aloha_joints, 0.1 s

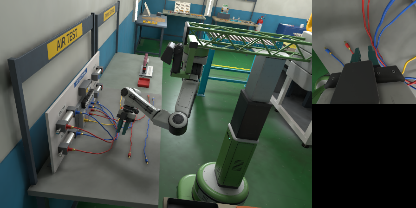R joints -85 62 95 123 -34 -106 -97, 693 204 117, 19 45 -87, 93 -38 1, 26. Torso joints 523. Base. Camera 545 1331 953, -2 -87 -49, -99 -4 12
[-1.480, 1.081, 1.654, 2.146, -0.595, -1.854, -1.701, 0.27, 0.523, 0.000, 0.000, 0.000]

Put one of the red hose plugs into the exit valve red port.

[-1.578, 1.052, 1.702, 2.143, -0.548, -1.876, -1.780, 0.27, 0.522, 0.000, 0.000, 0.000]
